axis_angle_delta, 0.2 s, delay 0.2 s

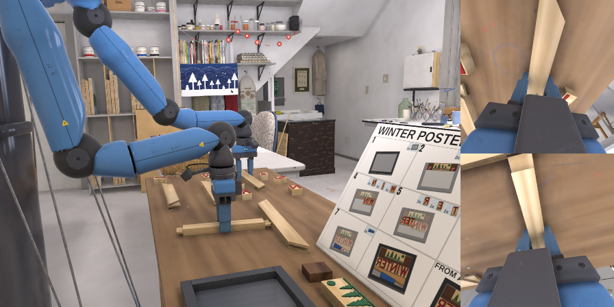R 450 -97 15, 0 0 -100, 10 -100 0, 29. L 556 451 17, 0 -1 -100, 98 20 0, 36. Base. Camera 427 -964 339, 5 99 -16, 100 -6 -3

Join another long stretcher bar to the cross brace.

right position: 1.4 0.1 -0.1; rotation: 0.88 -0.46 0.12 0.1; gripper: 0.0
left position: 0.0 0.0 0.0; rotation: 0.78 -0.55 -0.31 0.1; gripper: 2.6
base: 0.0 0.0 0.0
